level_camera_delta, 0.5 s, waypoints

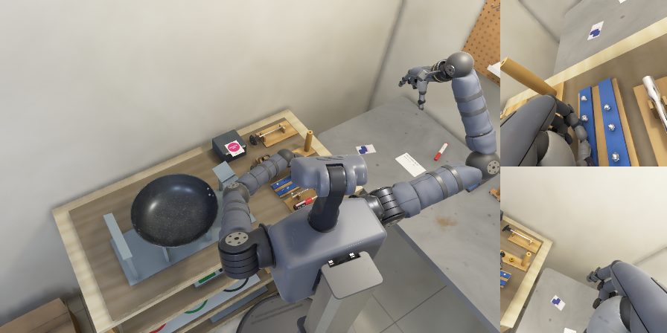R 551 918 1039, 0 100 0, -35 0 94, 72, tips 15 -12 123, 15 106 124, 6 44 74, -10 40 66, -21 39 59. L 237 1449 1112, 0 100 0, -62 0 -79, 0, tips 18 -35 106, 19 -53 108, 7 -44 67, -10 -42 59, -22 -40 54. Base. Camera 1478, 1 78 62, 100 -2 0

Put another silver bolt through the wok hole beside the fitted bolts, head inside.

R500500500500500500499t500500500i500500500m500500500r500500500l500500500 L500499500500500500500t500497499i501504498m500500499r500500500l501499499 B500500500
